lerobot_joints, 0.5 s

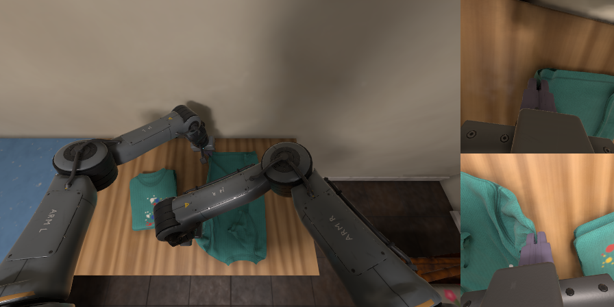R joints 75 -17 -111 94 -72 -16 21, 230 143 92, 0 5 -100, -1 100 5, 3. L joints 73 17 -101 60 -59 -2 134, 569 98 49, 5 -15 -99, 1 -99 15, 4. Torso joints 646. Base. Head 0 66. Camera 220 0 816, 41 0 -91, 0 -100 0
{"right_j1.pos": 75.1, "right_j2.pos": -16.8, "right_j3.pos": -111.0, "right_j4.pos": 94.4, "right_j5.pos": -71.7, "right_j6.pos": -16.3, "right_j7.pos": 20.6, "right_grip.pos": 3, "left_j1.pos": 72.6, "left_j2.pos": 16.6, "left_j3.pos": -101.5, "left_j4.pos": 60.5, "left_j5.pos": -59.2, "left_j6.pos": -2.3, "left_j7.pos": 134.2, "left_grip.pos": 4, "t1.pos": 645.6, "forward.pos": 0.0, "left.pos": 0.0, "turn_left.pos": 0.0, "pan.pos": 0.0, "tilt.pos": 65.9}

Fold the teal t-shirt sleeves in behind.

{"right_j1.pos": 82.1, "right_j2.pos": -8.7, "right_j3.pos": -110.5, "right_j4.pos": 109.6, "right_j5.pos": -70.7, "right_j6.pos": -15.1, "right_j7.pos": 26.6, "right_grip.pos": 0, "left_j1.pos": 74.5, "left_j2.pos": 11.3, "left_j3.pos": -101.9, "left_j4.pos": 58.5, "left_j5.pos": -63.7, "left_j6.pos": -4.5, "left_j7.pos": 137.6, "left_grip.pos": 0, "t1.pos": 646.0, "forward.pos": -0.3, "left.pos": -0.2, "turn_left.pos": 0.0, "pan.pos": -0.1, "tilt.pos": 65.9}
